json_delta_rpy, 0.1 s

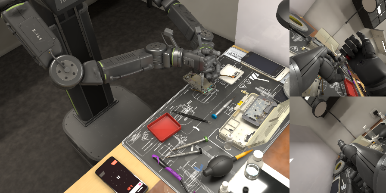R 555 181 161, 40 92 1, 91 -40 8, 0, tips 46 84 65, 19 39 48, 4 38 45, -11 35 39, -24 36 53. L 536 119 86, 17 -98 1, -98 -17 0, 12, tips 14 -22 90, 14 -57 92, 5 -36 62, -8 -33 55, -18 -33 50. Base. Camera 937 -415 763, -53 39 -75, 69 72 -11

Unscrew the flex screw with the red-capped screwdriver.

{"left": {"rotation": {"roll": -0.1, "pitch": 0.1, "yaw": -2.2}}}
